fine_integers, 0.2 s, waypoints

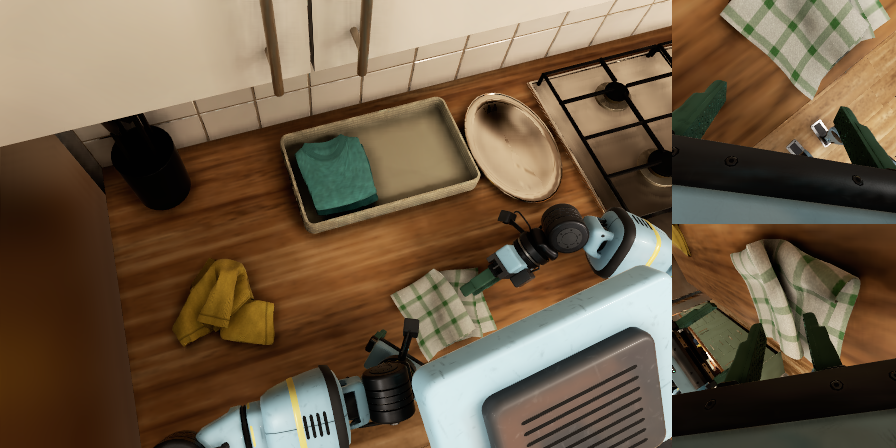R 477 -76 957, -13 75 -65, 10 -64 -76, 38. L 394 89 968, 34 -40 -85, -76 -65 0, 108. Base. Camera 253 279 1944, 40 -13 -91, -29 -96 1
47730,-7618,95697,-22749,-1811,944,3837,39355,8913,96835,25611,-11783,7240,10800,0,0,0

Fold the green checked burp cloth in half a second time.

47604,-7442,95069,-22683,-1866,989,3537,39346,8957,96847,25612,-11783,7241,10800,-7,-13,4
